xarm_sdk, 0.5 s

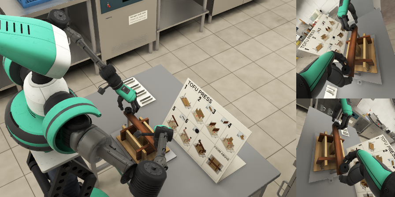R 370 -194 154, 0 0 -100, 56 83 -1, 45, tips 15 17 124, 24 77 126, 6 77 126, -10 40 66, -21 39 60. L 368 59 152, -1 0 -100, -55 84 1, 45, tips 15 -17 124, 24 -76 126, 6 -76 126, -10 -40 66, -21 -39 60. Base. Camera -219 -974 1409, 40 59 -70, 83 -56 1
right.set_servo_cartesian([370.4, -193.7, 154.1, -179.7, -0.1, 145.9])
right.set_gripper_position(399)
right.move_thumb(14.5, 16.9, 124.4)
right.move_index(23.7, 76.9, 125.8)
right.move_middle(5.8, 77.1, 125.6)
right.move_ring(-9.8, 40.1, 66.2)
right.move_little(-21.2, 39.0, 59.8)
left.set_servo_cartesian([367.7, 58.7, 152.1, 179.4, -0.5, -146.6])
left.set_gripper_position(394)
left.move_thumb(15.2, -16.9, 124.4)
left.move_index(23.5, -76.4, 125.7)
left.move_middle(6.1, -76.4, 125.6)
left.move_ring(-9.9, -40.3, 65.9)
left.move_little(-21.2, -39.0, 59.6)
base.move(0.0, 0.0, 0.0)

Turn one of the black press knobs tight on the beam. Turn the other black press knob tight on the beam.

right.set_servo_cartesian([371.8, -193.6, 155.1, -180.2, 0.0, 191.9])
right.set_gripper_position(400)
right.move_thumb(14.7, 16.4, 124.4)
right.move_index(23.6, 76.9, 125.7)
right.move_middle(5.8, 76.9, 125.6)
right.move_ring(-9.9, 40.1, 65.5)
right.move_little(-20.9, 38.9, 59.8)
left.set_servo_cartesian([370.3, 59.5, 153.1, 179.6, -0.1, -99.8])
left.set_gripper_position(398)
left.move_thumb(15.3, -16.7, 124.4)
left.move_index(23.6, -76.3, 125.7)
left.move_middle(6.1, -76.2, 125.6)
left.move_ring(-10.0, -40.4, 65.9)
left.move_little(-20.9, -38.9, 59.6)
base.move(-0.1, 0.1, 0.0)
